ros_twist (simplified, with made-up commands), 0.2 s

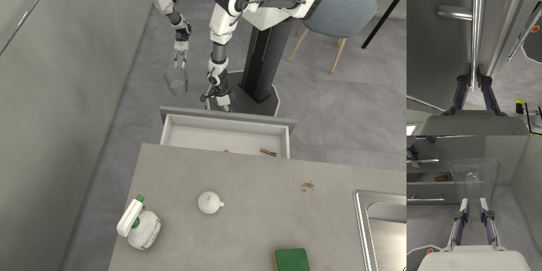R 473 -85 190, 64 71 -30, 74 -67 -1, 20. L 461 296 181, -7 40 -91, -69 -68 -25, 11. Camera 959 729 1159, -30 -38 -88, -79 62 0

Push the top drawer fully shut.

right_twist: {linear: {x: 0.001, y: 0.003, z: 0.000}, angular: {x: 0.00, y: 0.00, z: 0.00}}
right_gripper: {position: 0.001}
left_twist: {linear: {x: 0.173, y: 0.175, z: -0.002}, angular: {x: 0.33, y: -0.45, z: -0.06}}
left_gripper: {position: 0.000}
